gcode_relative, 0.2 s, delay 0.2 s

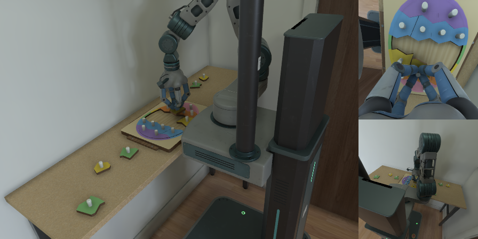R 330 -26 874, -1 -1 -100, 81 -58 0, 9, tips 0 -13 157, 13 0 157, 0 14 157, -15 0 156. Base. Camera -339 800 1454, 53 -67 -52, -81 -58 -8

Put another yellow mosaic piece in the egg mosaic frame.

G91 G1 X0.2 Y0.7 Z-5.7 A0.0 B0.0 C0.0 S0.0
